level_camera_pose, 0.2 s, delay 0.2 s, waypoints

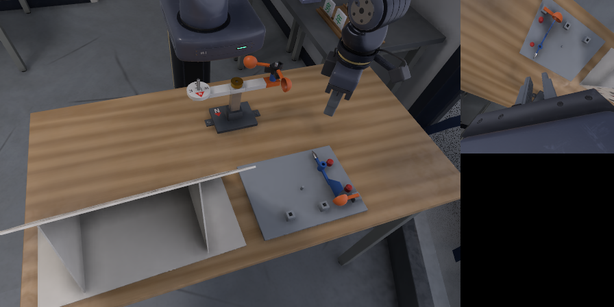R 250 462 458, 2 100 0, -45 1 -89, 22. Base. Camera 665, 6 82 57, 100 -7 0
R563616365502600500455501411022 B500500500

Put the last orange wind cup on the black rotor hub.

R575631345501600500498500400022
